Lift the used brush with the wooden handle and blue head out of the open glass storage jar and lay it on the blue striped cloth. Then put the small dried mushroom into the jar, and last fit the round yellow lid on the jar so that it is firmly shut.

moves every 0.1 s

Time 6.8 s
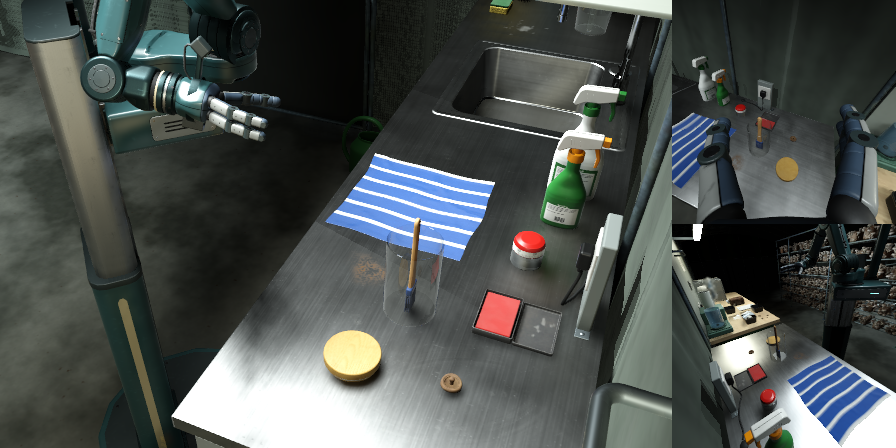C538 R479623465598518489492481402106t500437622i510562623m490562623e441569504

R500500501t500501500i500499500m500499500
R503501503498495503500t500509500i500491500m500491500
R507502506495488507500t500512500i500488500m500488500
R512503509492480512500t500511500i500489500m500489500
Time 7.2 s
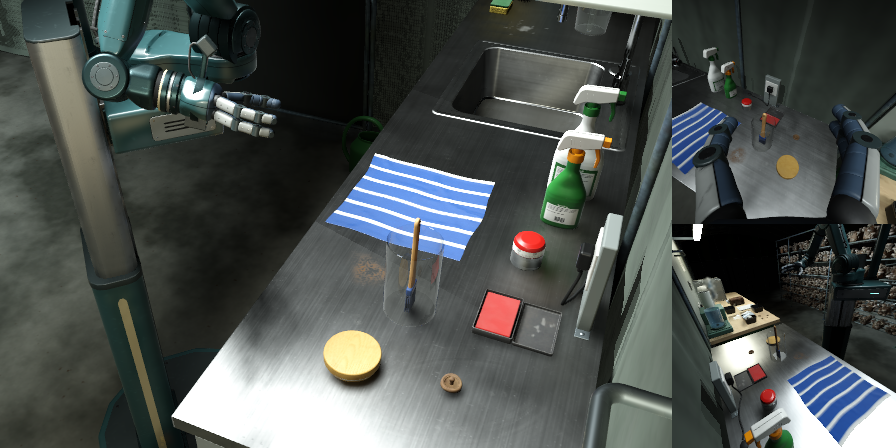C538 R480623466597523496502477403097t500444623i510555624m490555624e443569504

R517505512489474515500t500509499i500490499m500490499
R521508513487470516500t500507499i500490499m500490499
R523510515485468515500t500506500i500489500m500489500
R526514517482468513500t500506500i500488500m500488500
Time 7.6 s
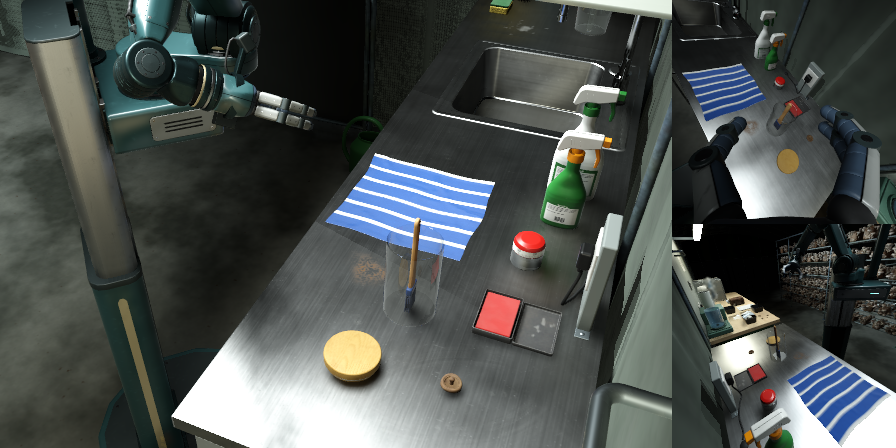C538 R490628473580549533554464424073t500454622i510541623m490541623e450569503

R529518517479469510500t500506500i500495500m500495500
R532522518477471506500t500507500i500495500m500495500
R535526518474473504500t500508500i500496500m500496500
R535530517470476502500t500501500
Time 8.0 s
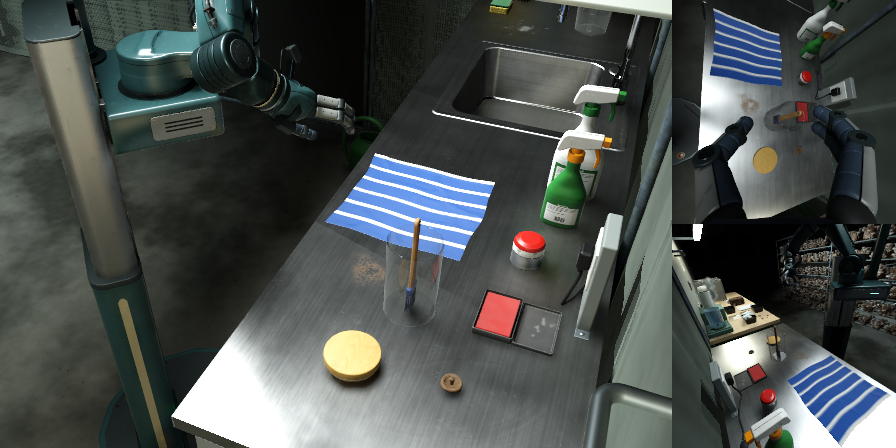C538 R504639481558570541581450470059t500462622i510535623m490535623e461570506

R535532515467480501500t500514499i500486498m500486498
R532533514464485502500t500502500i500499500m500499500
R529532511462490503500t500503500
R526530509461495503500
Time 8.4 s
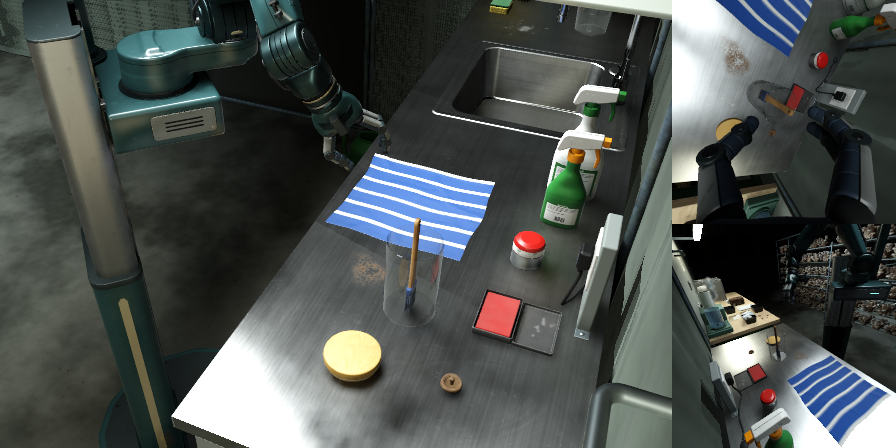C538 R518654486550586510585449516051t500466622i510531623m490531623e468570519

R524528507461498504500
R522528506461500506500
R520528504461502507500
R518528503462504508500
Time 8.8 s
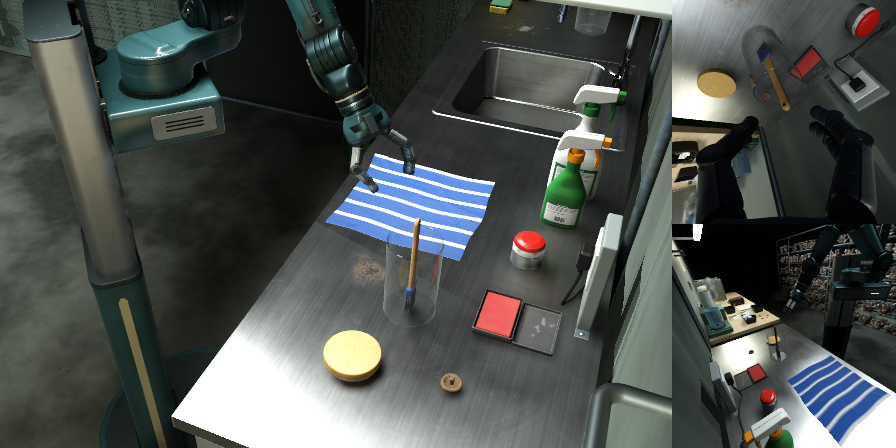C538 R528666488542582461588474540052t500466622i510533623m490533623e474576534

R516526503465504508500
R514522502471504506500
R512517500478503505500
R507511498486502503500
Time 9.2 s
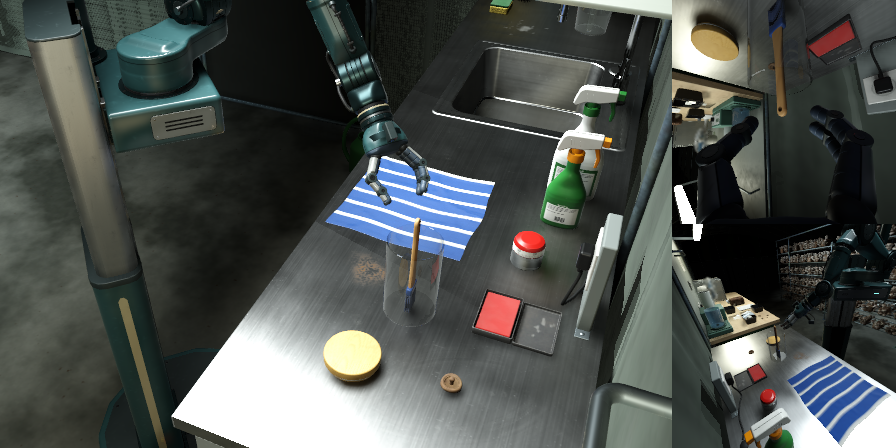C538 R534675488533564430591499542053t500466622i510533623m490533623e484591543

R502504498
hold
hold
hold
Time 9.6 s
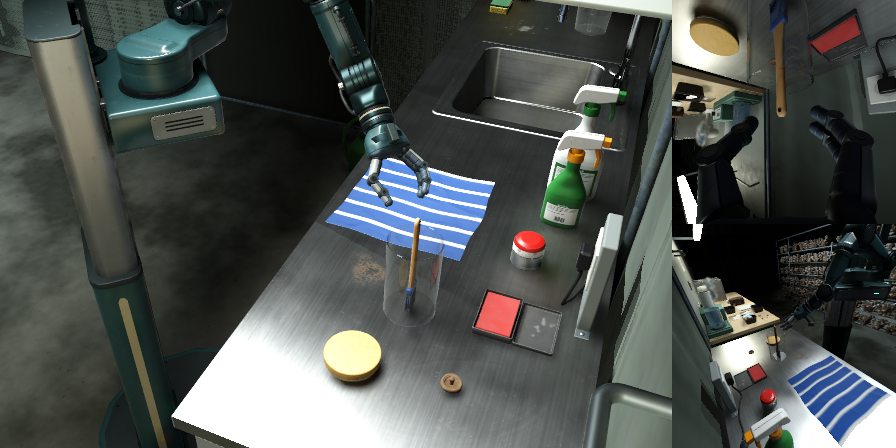C538 R534675488533562428591500542053t500466622i510533623m490533623e485593544

hold
hold
R499500497
hold
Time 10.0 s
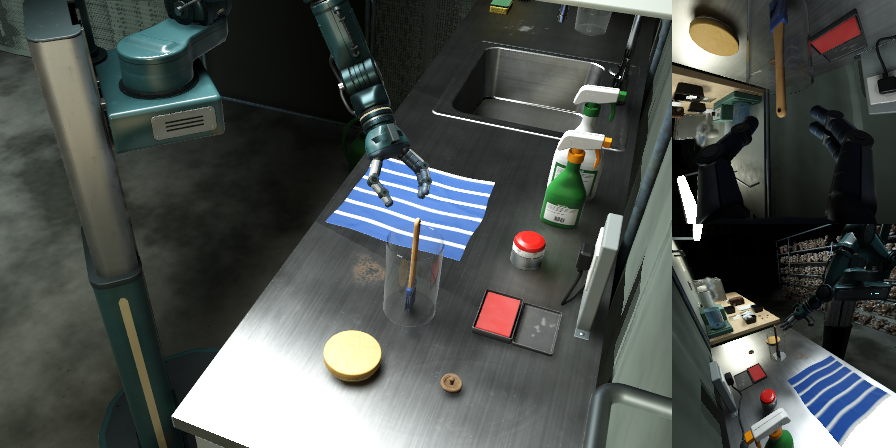C538 R534675488533562428591500542053t500466622i510533623m490533623e486593544

hold
hold
R499501498t500501500i500499500m500499500
R501504493t500505500i500495500m500495500
R502507488
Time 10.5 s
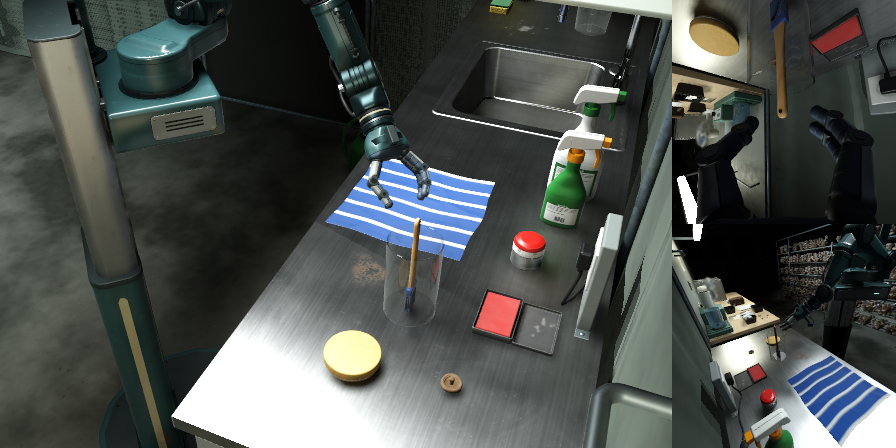C538 R534676487533562428591500541051t500467622i510532623m490532623e486594543

R504510485t500505500i500495500m500495500
R504511485500500500500t500505500i500495500m500495500
R504511485t500505500i500495500m500495500
R504510486t500505500i500495500m500495500
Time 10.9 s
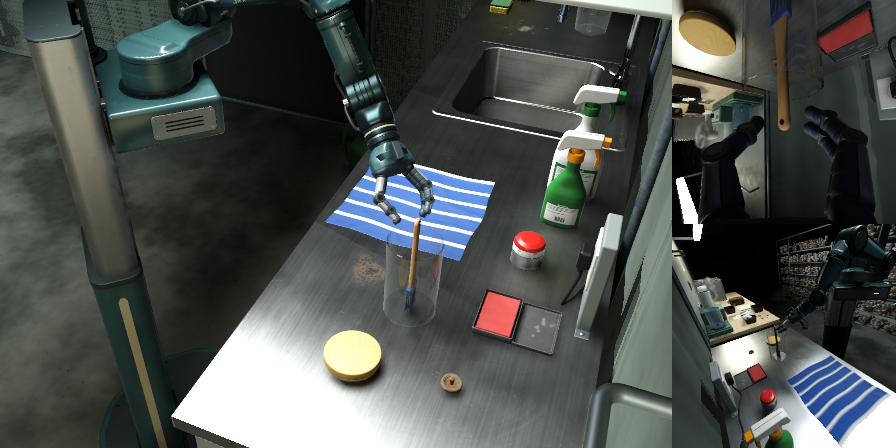C538 R536680482532562428591500541040t500472622i510527623m490527623e489599538

R504509488t500505500i500495500m500495500
R503508489t500506500i500495500m500495500
R502504493t500506500i500495500m500495500
R500501497t500505500i500495500m500495500
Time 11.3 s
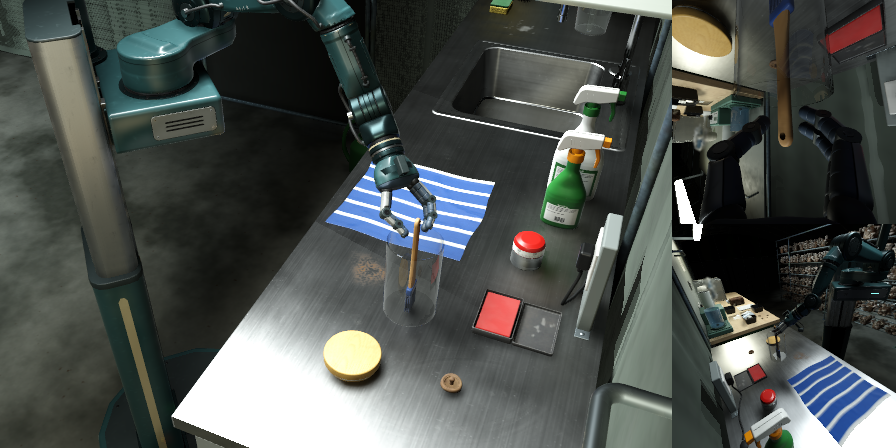C538 R538684477532562428591500541027t500479622i510521623m490521623e491602535

Rt500506500i500495500m500495500
Rt500505500i500495500m500495500
Rt500505500i500495500m500495500
Rt500506500i500495500m500495500
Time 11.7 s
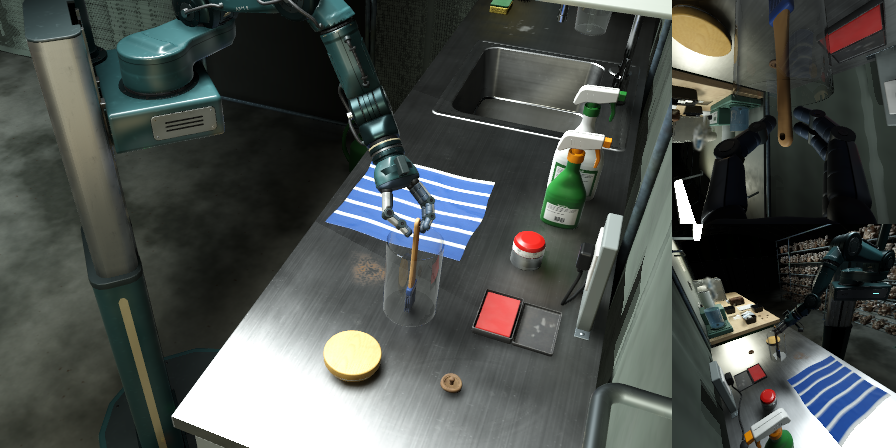C538 R538684477533562428591500541017t500485622i510516623m490516623e491602535

Rt500505500i500495500m500495500
Rt500505500i500495500m500495500
Rt500506500i500494500m500495500
Rt500504500i500497500m500494500
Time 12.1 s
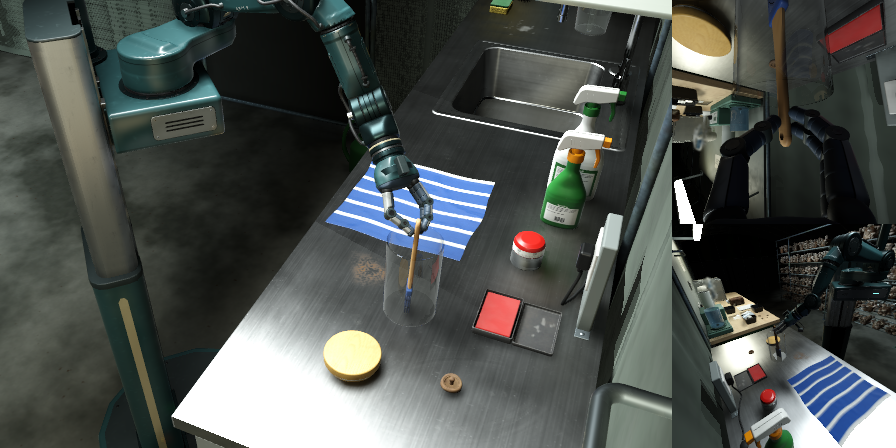C538 R538684477533562428591500541007t500490623i510511624m490511624e491602535

Rt500504498i500497499m500497499
Rt500510494i500493496m500492496
Rt500516491i500488494m500488494
R499500500t500517491i500487494m500487494
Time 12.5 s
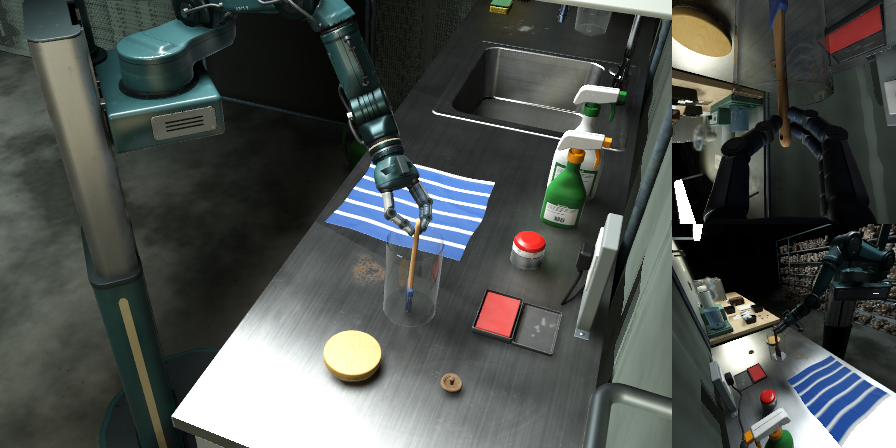C538 R538684477533562428591500541003t500492622i510509623m490509623e491602535

hold
Ri500490496m500487494
R499499499
hold
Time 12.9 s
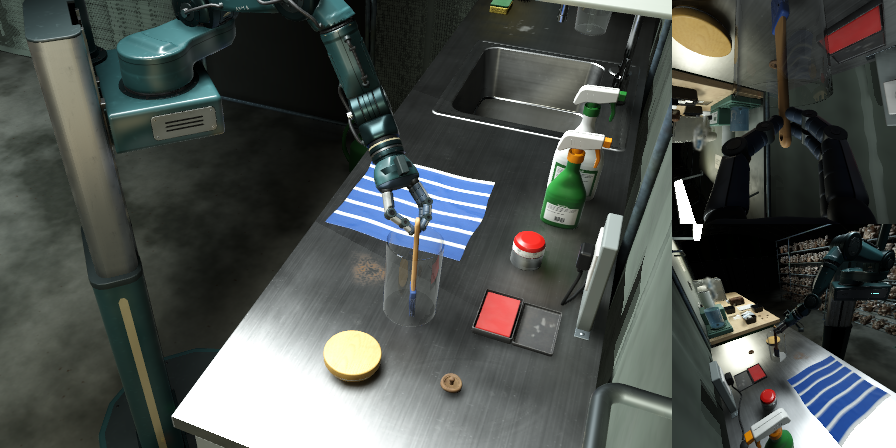C538 R538684477533562428591500541002t500493622i510508622m490509623e490602535

R499491499
R499477499
R499461499
R499448499
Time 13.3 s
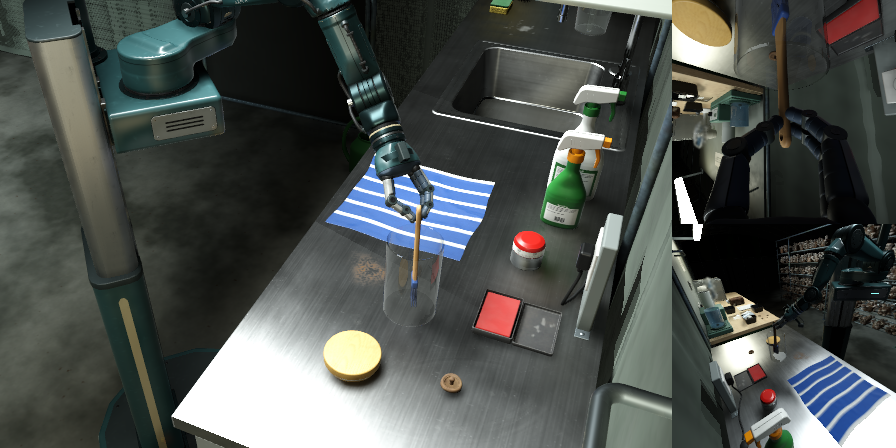C538 R538674477533562428591500541002t500493622i510508622m490509623e489594536

R499441499
R499438499e483459510
R499439501503501498500e479461511
R498442506508502495500
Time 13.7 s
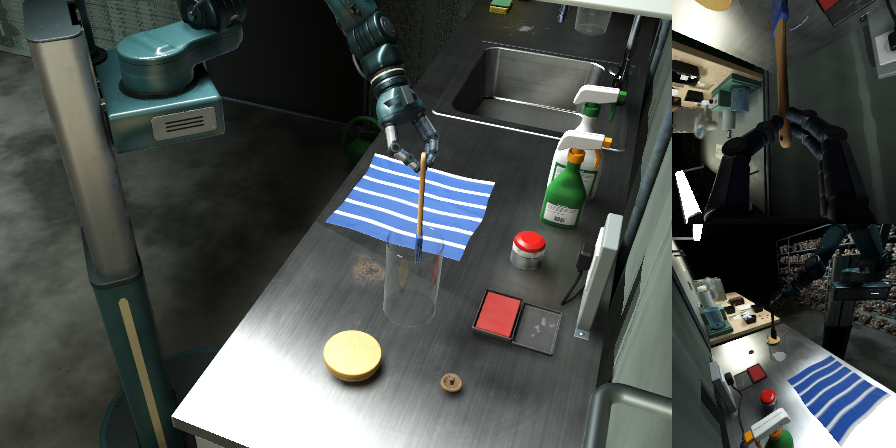C538 R538648478533562429591498541002t500493622i510508622m490509623e481576540

R497457514516504490500
R497481522524505485500
R497498528528507483500
R497506531529508484500
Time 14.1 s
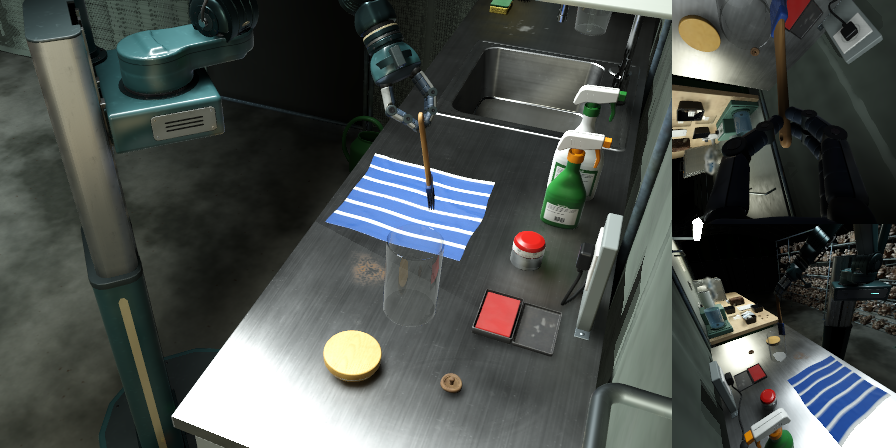C538 R537637485541573445591474532002t500493622i510508622m490509623e472564541

R496511534529509486500
R495517538531511488500
R494521543532512490500e487497471
R495524542530511493500e494499469
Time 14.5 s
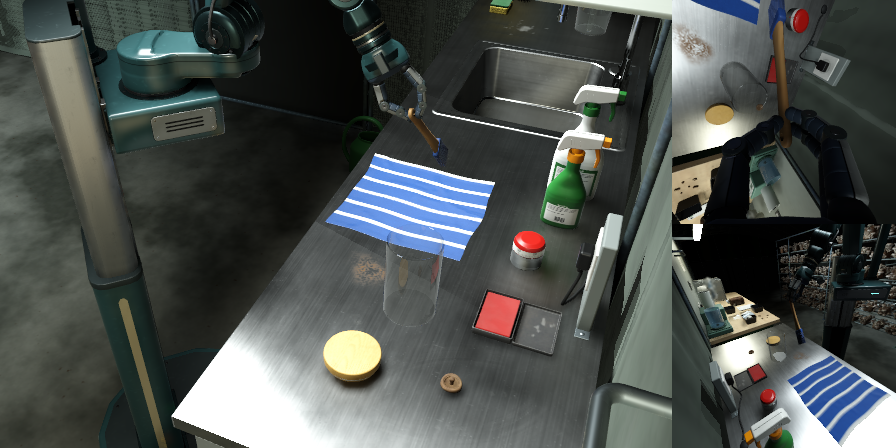C538 R536644504551583475585447496002t500493622i510508622m490509623e464561532

R495525538528510495500e502501469
R496527536527510496500
R496530535527510498500
R495533536527510499500
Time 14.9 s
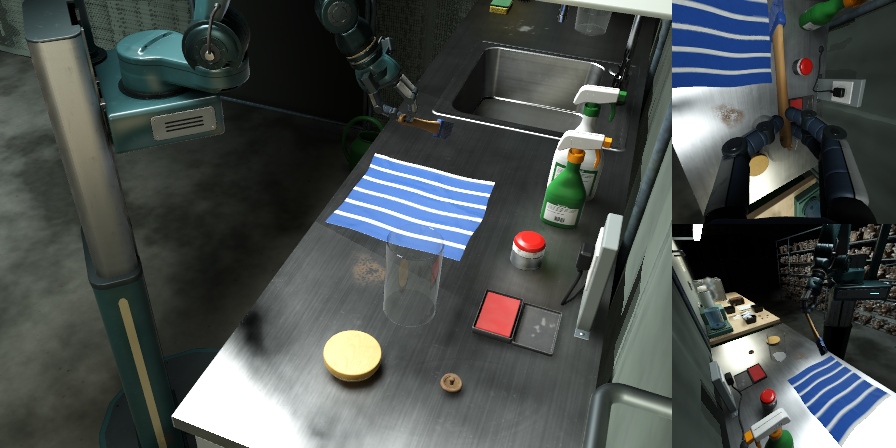C538 R535655520554584500578450463001t500493622i510508622m490509623e468562520

R495540538530511501500e534520489
R495548540534512503500e546530497
R495555538536511505500
R496558531535510507500
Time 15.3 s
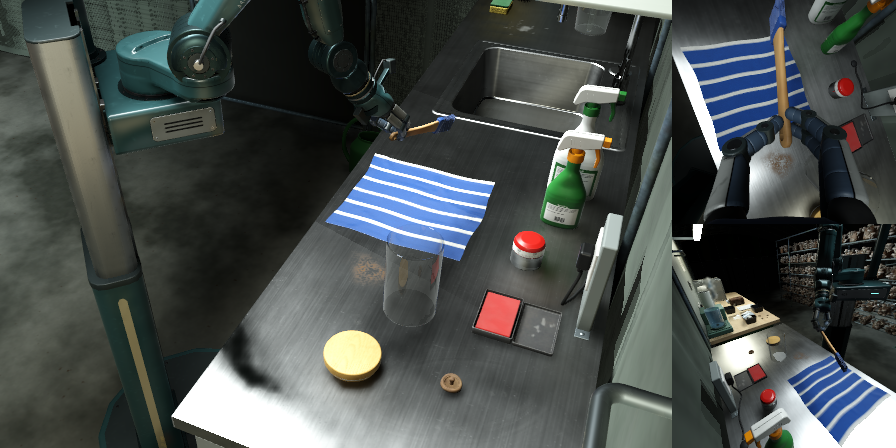C538 R534671534554580525571472435001t500493622i510508622m490509623e486574518

R497558522534509509500
R497555515532507510500
R496546509526505509500
R495534505519503507500
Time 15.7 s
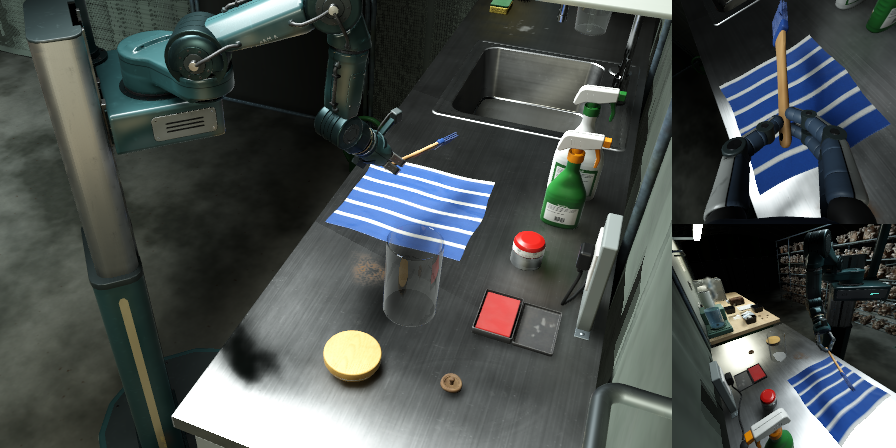C538 R533696543549567556562518424001t500493622i510508623m490509623e504600512

R496519503510501504500
R497507502
R497501501501500501500
R498500501
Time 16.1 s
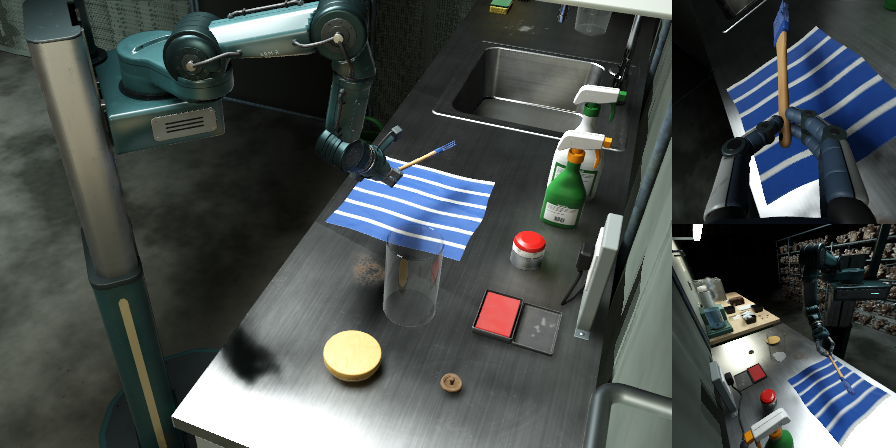C538 R532701544547563562561528425001t500493622i510508623m490509623e505607509

hold
hold
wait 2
R498498501
hold
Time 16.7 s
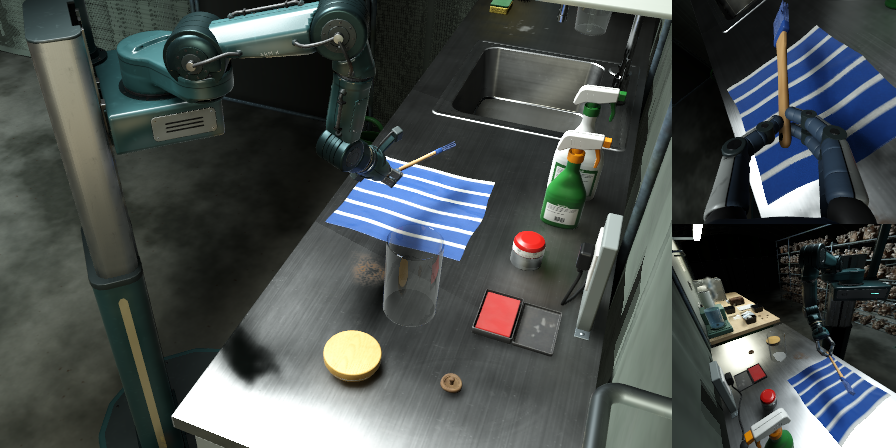C538 R532701544547563562560528425001t500493622i510508623m490509623e506607509

hold
hold
R499509501
R499519501
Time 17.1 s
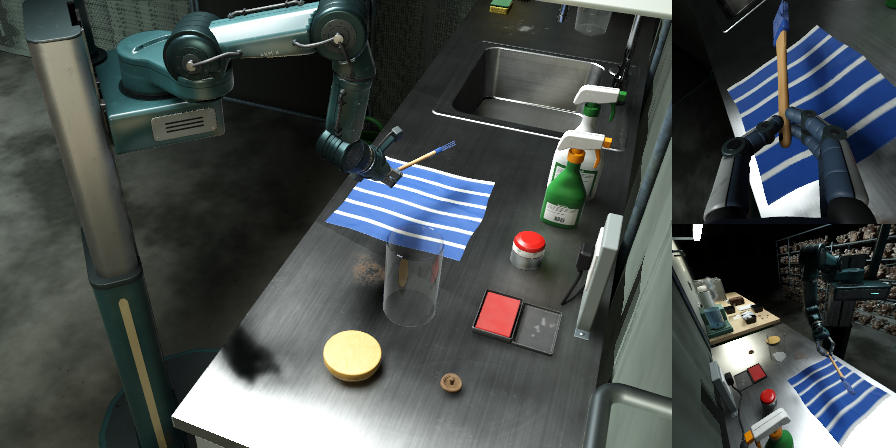C538 R532701544547563562561528425001t500493622i510508623m490509623e506609510

R499528500
R499533500
R498531500
R498525500
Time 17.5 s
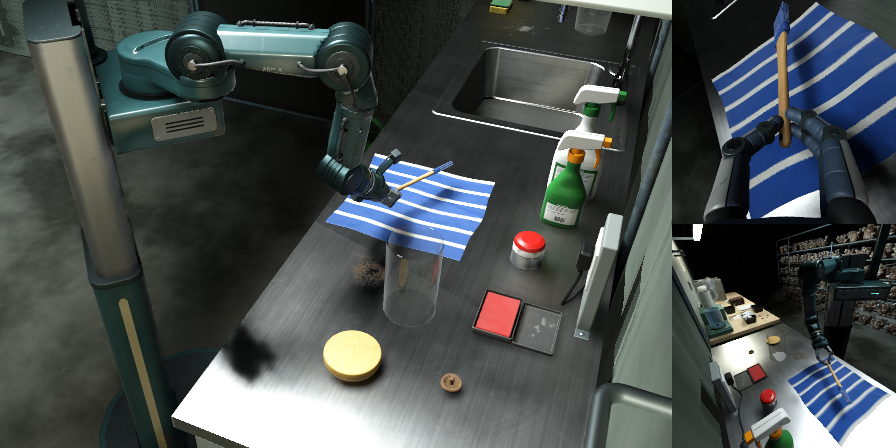C538 R533715545547563562561528426001t500493622i510508623m490509623e507622509

R498520500
R498517500
R499515500
R499513501
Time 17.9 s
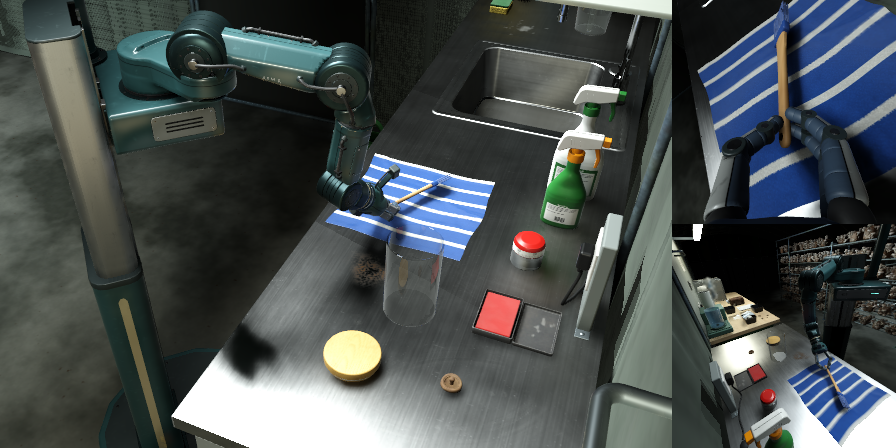C538 R532724544547563562561528426001t500493622i510508623m490509623e507630509

R499507501
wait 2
Rt500512494i500493497m500490495
Rt500504498i500498499m500496499
R499497500t500499500i500501500m500501500
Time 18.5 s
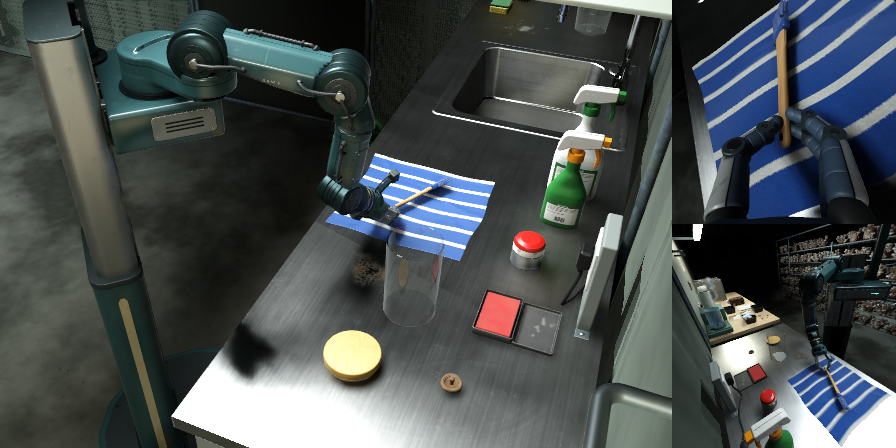C538 R532726545547563562561528425002t500492622i510508623m490509623e507632509

R498494500t500498500i500502500m500502500
R496486498t500497500i500504500m500503500
R494477496t500496500i500505500m500504500
R493473496t500487500i500512500m500512500
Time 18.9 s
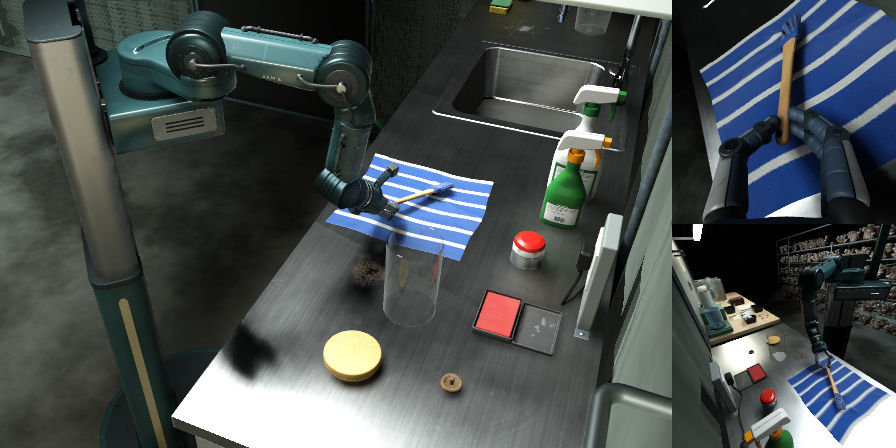C538 R531720544547563562560528425008t500489622i510511623m490512623e507627508

R494475497t500480500i500520501m500520500
R496484498t500474500i500526501m500526500
Rt500477500i500523500m500522500
hold
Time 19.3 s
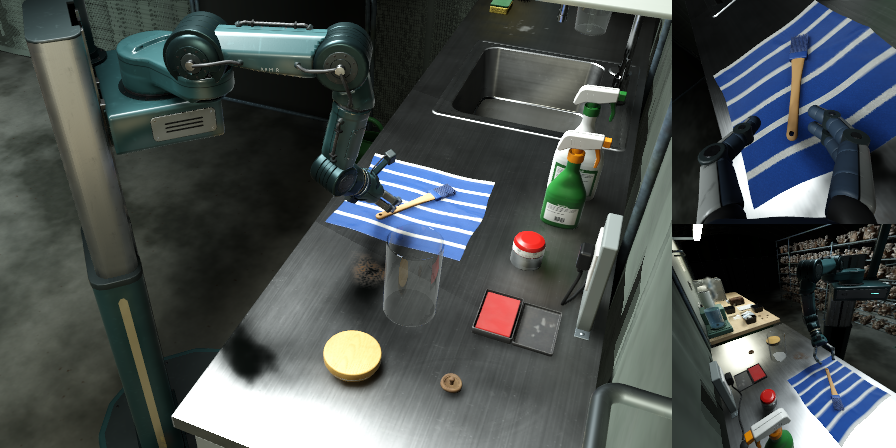C538 R530713542547563562561528425055t500465623i510534624m490535624e507620507

hold
hold
hold
Rt500496501i500504501m500503501
Rt500490501i500510501m500510501
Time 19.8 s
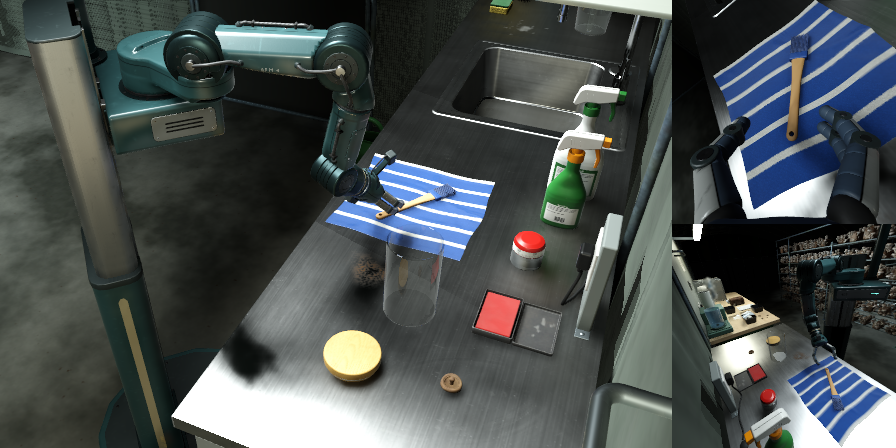C538 R530713543547563562561528425071t500457623i510542623m490542623e507620507

Rt500486501i500515501m500516501
Rt500484500i500515500m500516500
Ri500513499m500513499
Rt500492499
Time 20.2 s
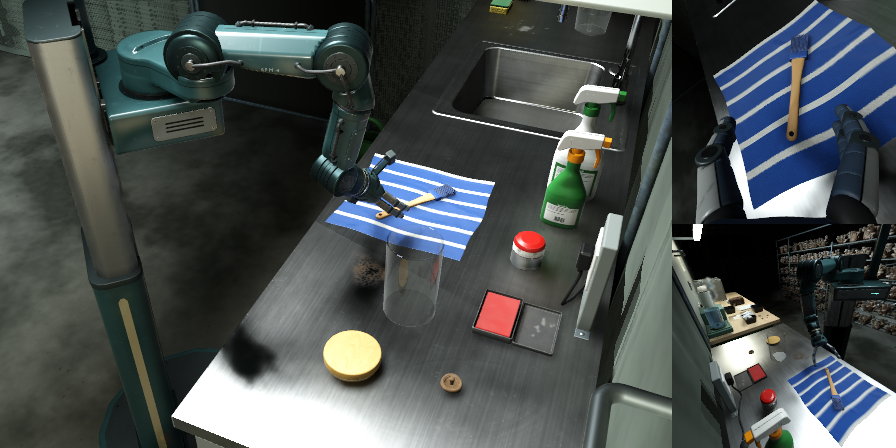C538 R530713543547563562561528425106t500440623i510559624m490560624e507620507

hold
hold
R496485497499502500500t500504500i500496500m500495500
R492470492497504500500t500512500i500488500m500487500
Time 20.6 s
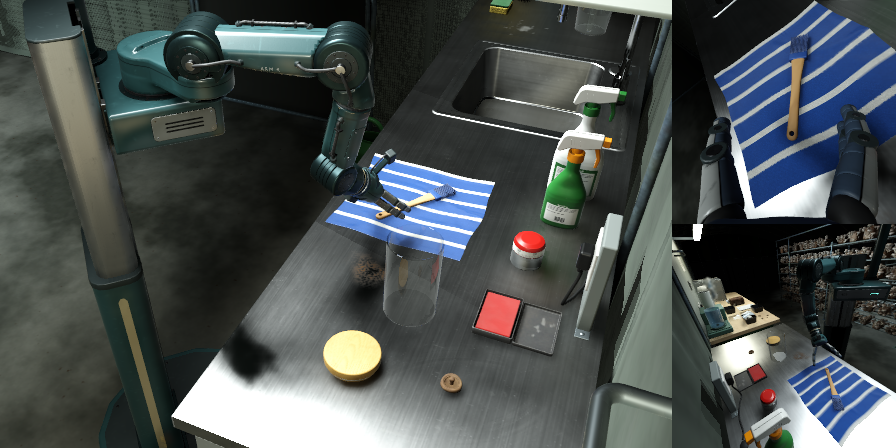C538 R530713542547563561560528425106t500436623i510563623m490563623e507617507

R486459482495507501500i500488500
R482454473493510502500t500509499i500489500m500490499
R484454464493512503500t500507499i500489499m500490499
R489457458493512503500t500506499i500489496m500489496
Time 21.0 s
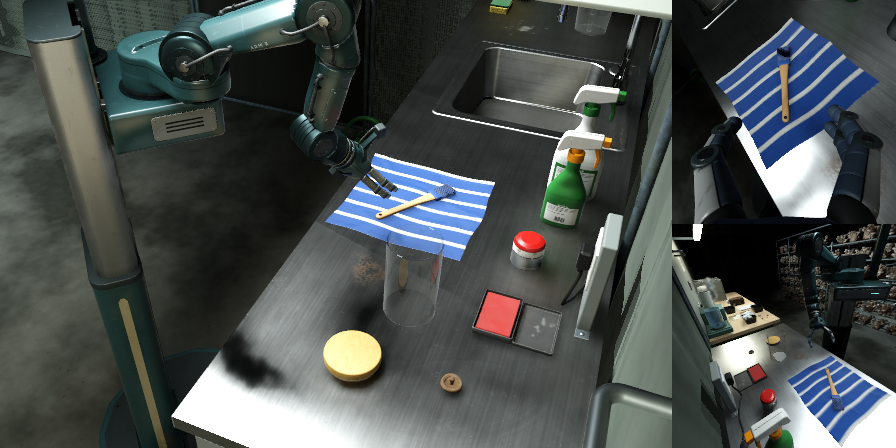C538 R524693530553570547548521415084t500450623i510548623m490548623e500596502

R496462452493512502500t500506500i500489493m500489493
R501466448493512501500t500506498i500487487m500487487
R506471445493512501500t500507495i500489489m500489489
R510476444493511502500t500508492i500489492m500490492
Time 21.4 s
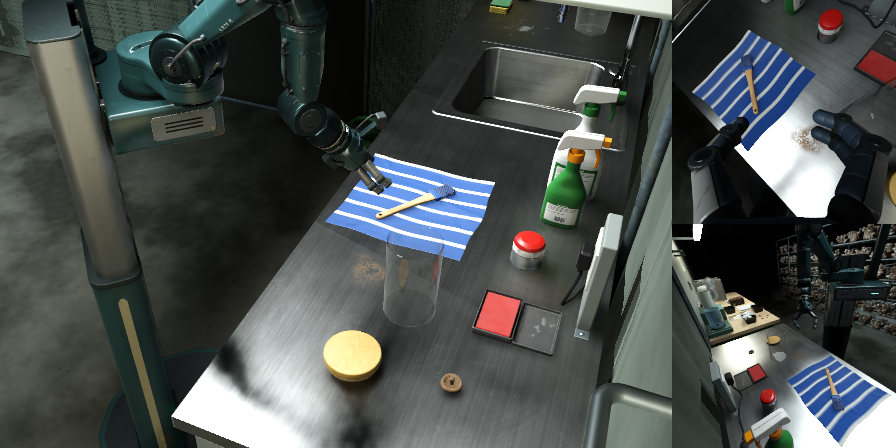C538 R524678508559575530531513406060t500457621i510531612m490532613e483578494

R514481443493511501500t500509490i500490497m500490497
R517484442494511501500t500511490i500491499m500491499
R519488442494511501500t500509493i500495500m500494500
R521492442494511500500t500507496i500495500m500495500
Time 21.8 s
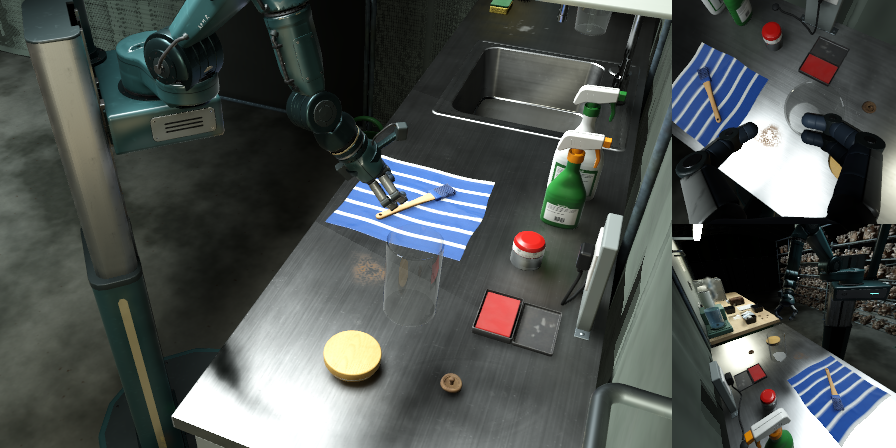C538 R531671482560579513515505401038t500470610i510522609m490522610e475575488

R523496443494511499500t500505499i500496500m500496500
R525499444493512499500t500505500
R526504445493512500500t500507500i500500499m500500499
R528508447493511499500t500506499i500499499m500498499
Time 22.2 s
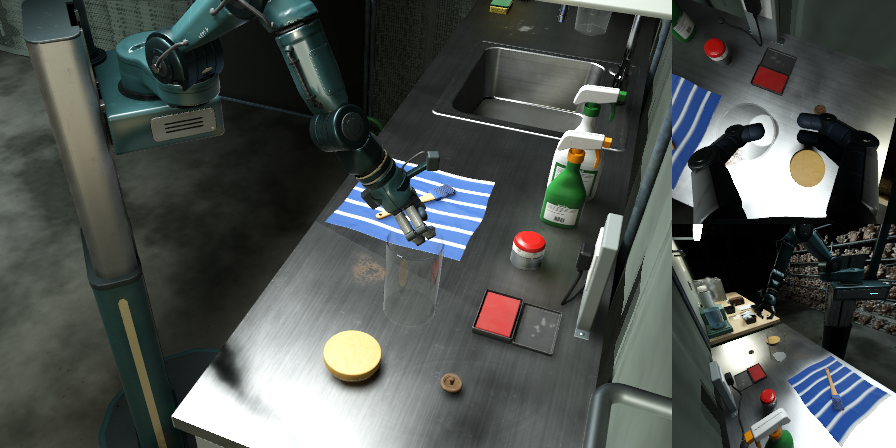C538 R542671456561579496498496400028t500476608i510518609m490518609e478581481

R529514448493512499500t500503500i500499500m500499500
R530519451493513499500t500501499i500498499m500498499
R529523456493512498500t500504498i500495498m500495498
R527525463493511498500t500501500i500499500m500499500
